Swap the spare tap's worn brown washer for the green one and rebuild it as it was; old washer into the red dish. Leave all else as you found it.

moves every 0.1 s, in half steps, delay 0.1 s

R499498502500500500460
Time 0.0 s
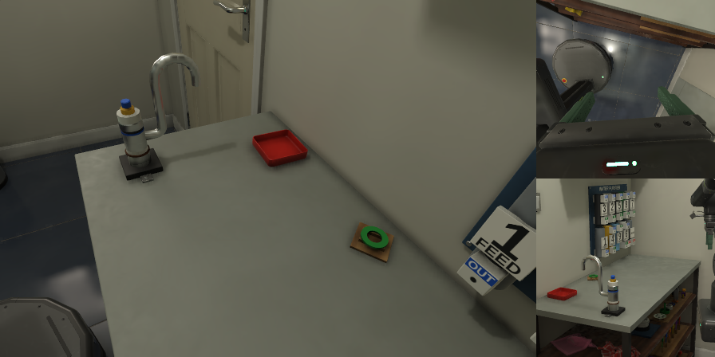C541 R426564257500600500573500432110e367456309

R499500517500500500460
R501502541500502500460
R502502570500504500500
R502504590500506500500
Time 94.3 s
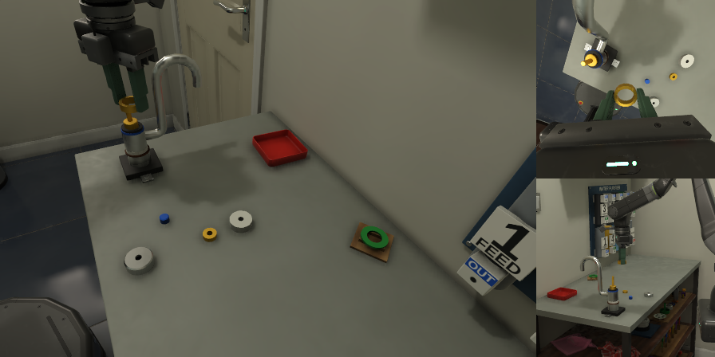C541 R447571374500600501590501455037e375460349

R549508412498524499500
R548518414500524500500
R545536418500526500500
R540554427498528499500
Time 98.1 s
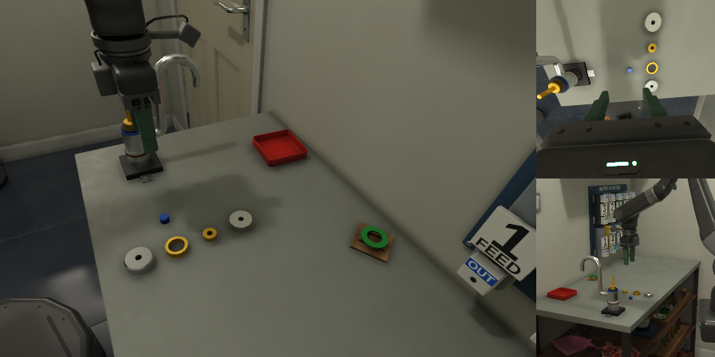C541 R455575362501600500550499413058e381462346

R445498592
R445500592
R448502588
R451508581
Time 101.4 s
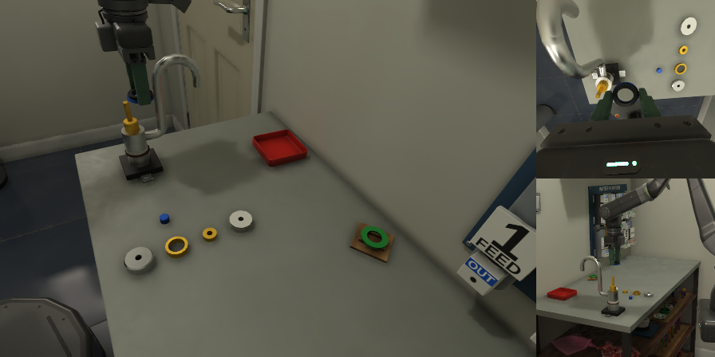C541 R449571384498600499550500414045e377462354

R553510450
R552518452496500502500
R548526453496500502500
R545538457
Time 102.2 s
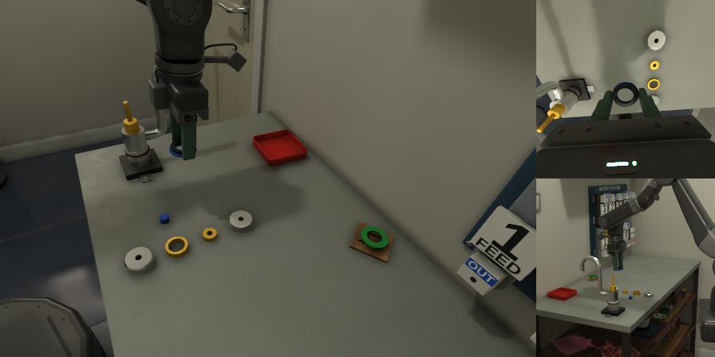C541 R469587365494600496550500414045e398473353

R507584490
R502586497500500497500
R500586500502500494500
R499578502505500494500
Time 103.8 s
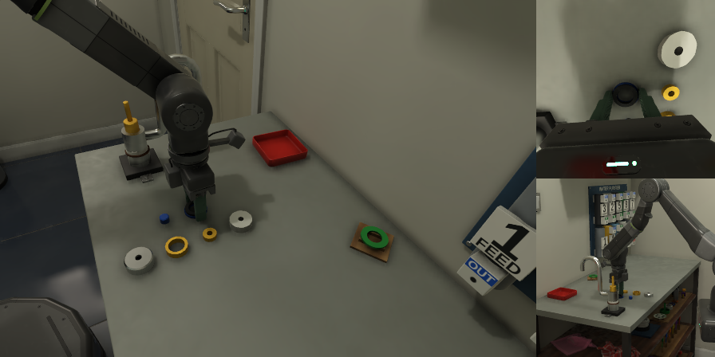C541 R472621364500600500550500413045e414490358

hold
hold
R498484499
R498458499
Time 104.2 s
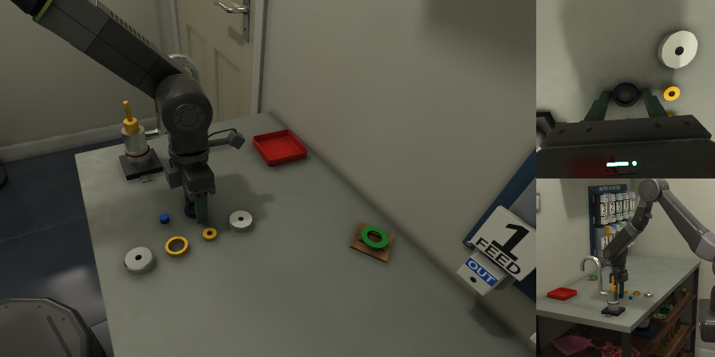C541 R472621364500600500550500413058e414490358

R499432502508490496500
R498416506523470493500
R498406509534456491500
R499404512540450490500
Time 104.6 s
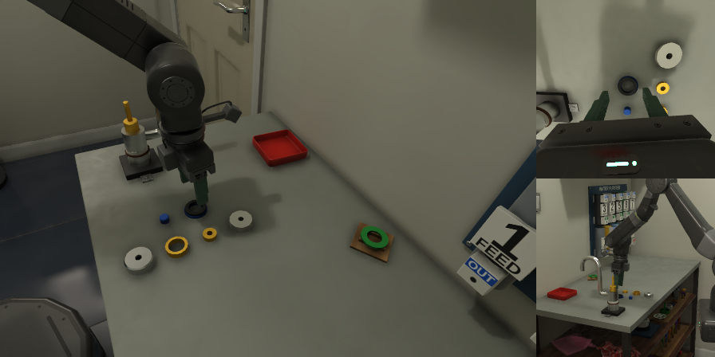C541 R472606365503599512562507422058e408481353

R496408515540448490500
R491416518540448490500
R486428525541448489500
R483440529541448489500
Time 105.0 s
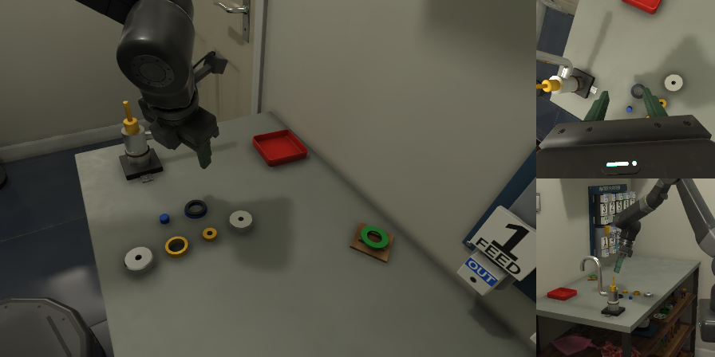C541 R471587369500591542588520456058e401472342

R478454536541448489500
R471468541541448489500
R466480545540448490500
R465490546540448490500
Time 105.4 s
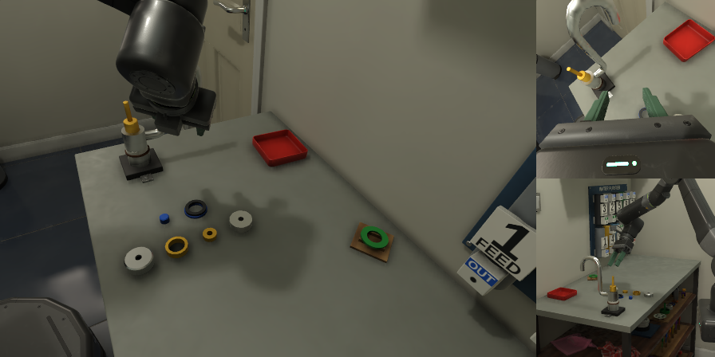C541 R466578377486575565598519500058e402472337

R462502549540452490500
R461512551537456491500
R456526557532460491500
R452546567525468494500
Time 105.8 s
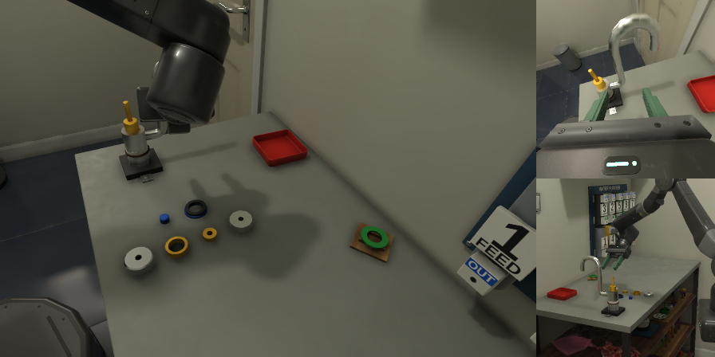C541 R458579388465556575592507538058e410479339

R455554569516480495500
R459546564507490498500
R467534550
R475522536
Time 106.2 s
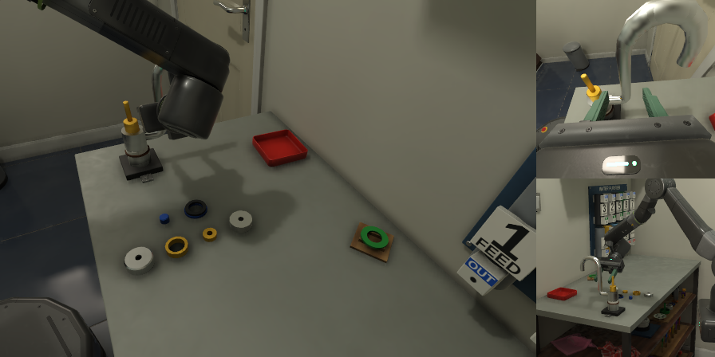C541 R449590402456550575586500551058e415487348

R485512519500502500500
R494504508
hold
hold
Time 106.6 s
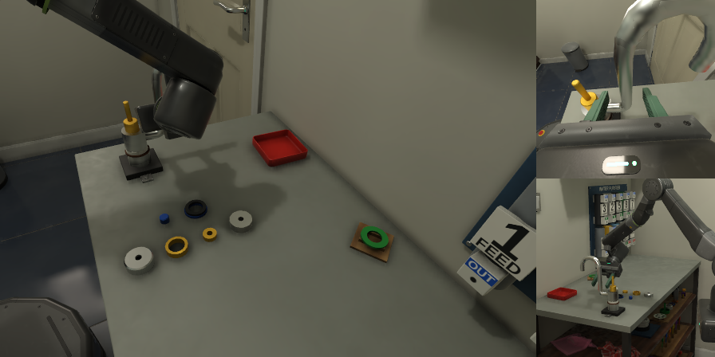C541 R447593406457550575587500550058e415488351

hold
R497498500500500500460
R497498500500500500460
R497500500500500500460
R497500500500500500460
R497498500500500500474
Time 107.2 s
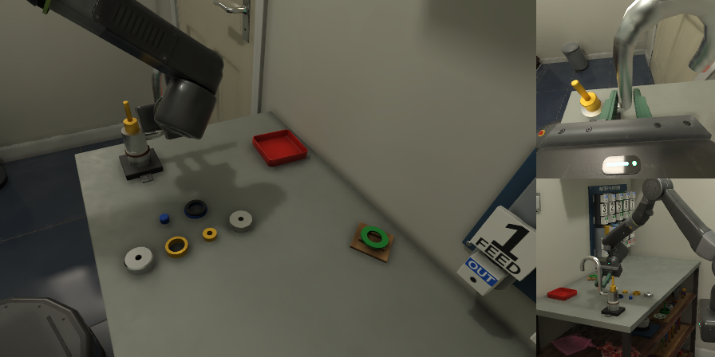C541 R447593406457550575587500550020e415488352

hold
hold
hold
R498486499
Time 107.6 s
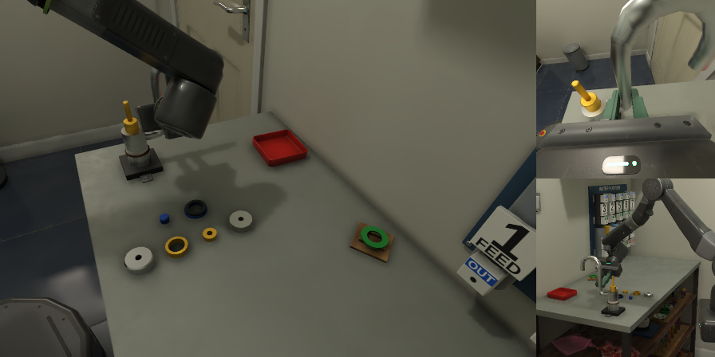C541 R447593406456550575587501550019e415489352

R498466499
R497446500
R497436500
R497434500
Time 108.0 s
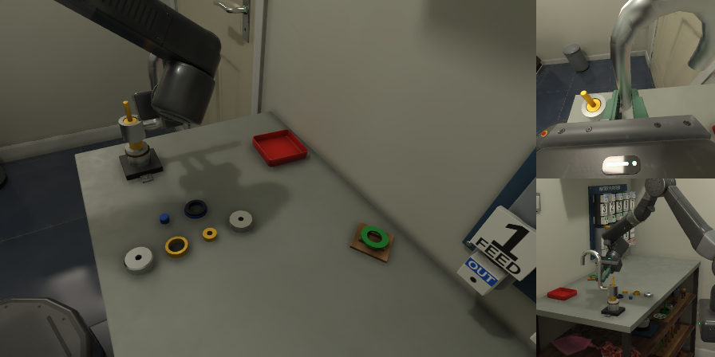C541 R447585406457550575587500550019e412485351

R497434500
R497426500
R498412499
R502422497492500494500
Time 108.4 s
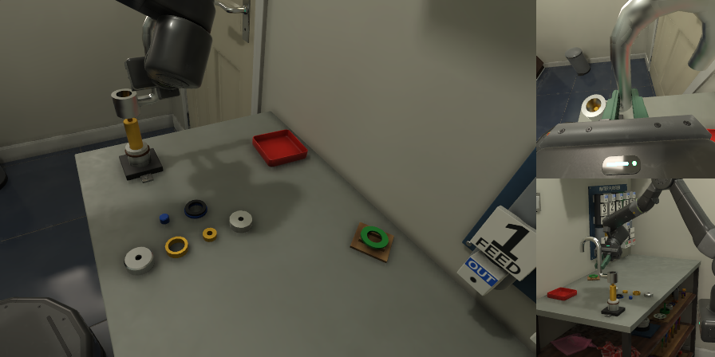C541 R447569406457550575587500550019e405477348

R508450496474498485500
R518486496459498479500
R528516496449498474500
R533536493446498469500
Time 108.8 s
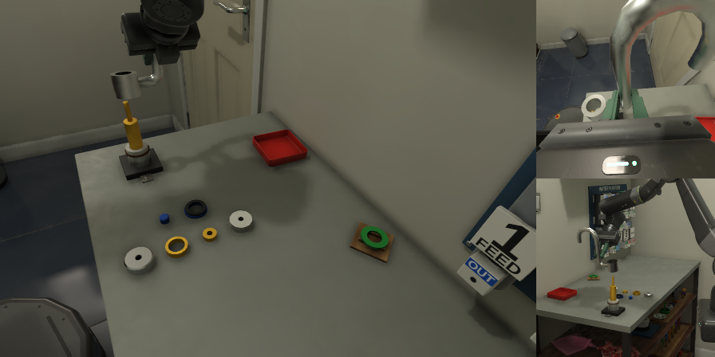C541 R450562405463570561586501551019e395470349

R530540490443498466500
R527542488440498467500
R530546487440498467500
R531550489440498467500
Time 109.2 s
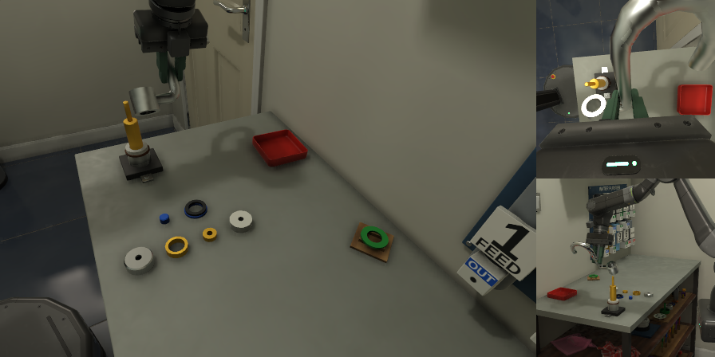C541 R457571403483596523586503551019e391470358

R530552487441498468500
R525550487441498468500
R524548485440496467500
R520558490450496470500
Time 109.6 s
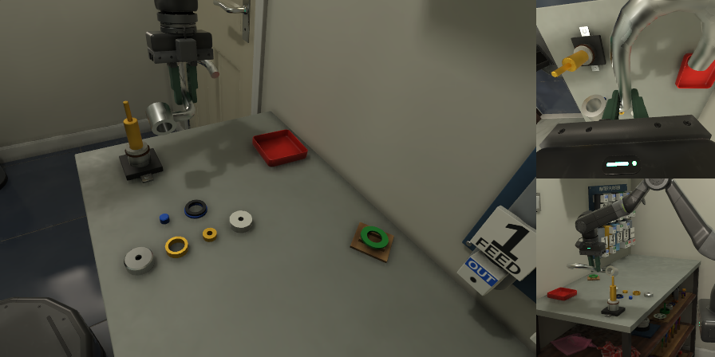C541 R464581400506597478586506550019e391477371

R518580493466498479500
R515596494477498487500
R509602494482498491500
R502590497486498492500
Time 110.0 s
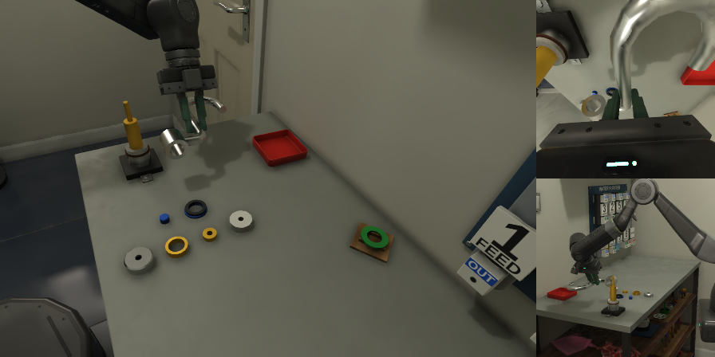C541 R468599399520587455586506550019e396489384

R497570498
R497542498
R497516498
hold
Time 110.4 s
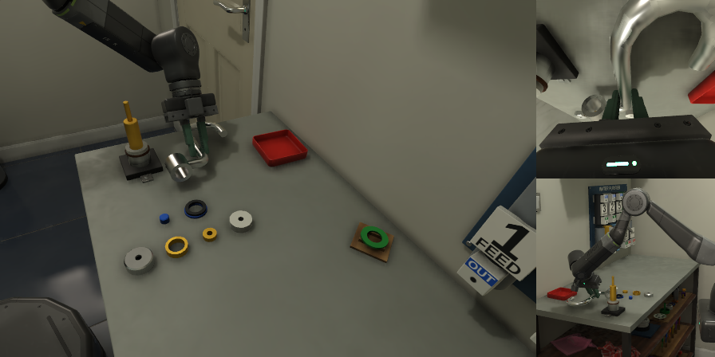C541 R469613399523584451586506550019e400499390

R498498499
hold
R498504499
R498516499
R498524499502502501500
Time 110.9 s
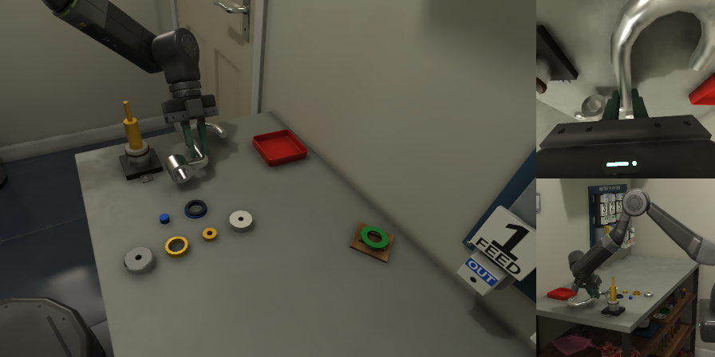C541 R469613398523584451586506550019e401500391

R497522500
R497512500
hold
R498498499
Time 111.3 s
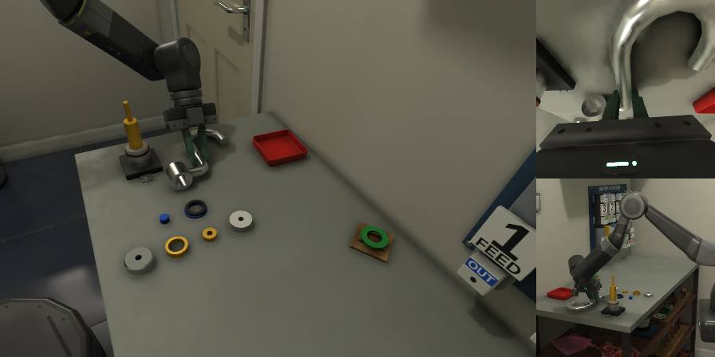C541 R468618399522585452587506549019e402503392

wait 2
R498498499500500500540
R498498499500500500540
R498498499500500500540
R498498499500500500540
R498498499500500500540
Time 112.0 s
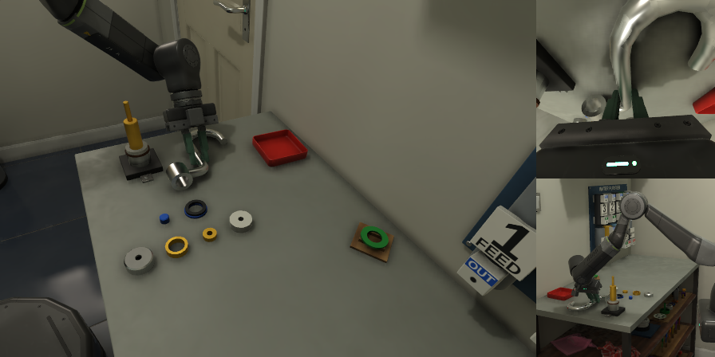C541 R468618398522585452587506549021e402503392

R498500499500500500520
hold
hold
R498484499
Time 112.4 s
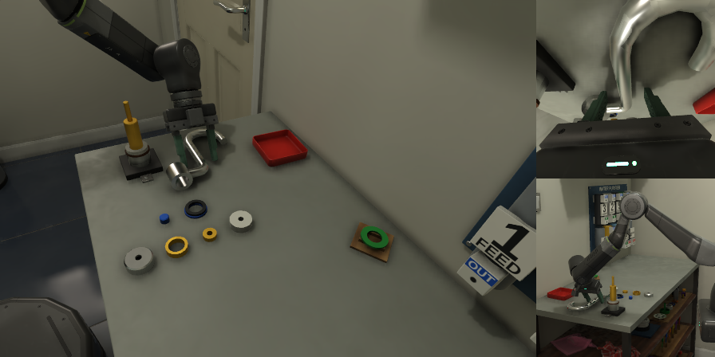C541 R468619398522585452587506549063e402503392

R498458499
R498428499
R498406499
R493394500501500498500
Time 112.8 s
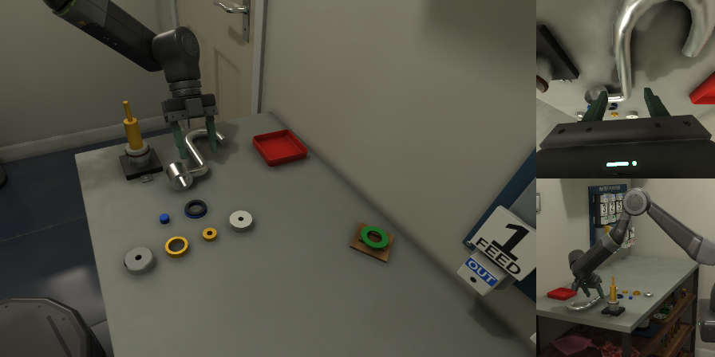C541 R468610398522585452587506550063e400498389

R484390498
R468396496501500498500
R449406494504500498500
R430422492504500498500
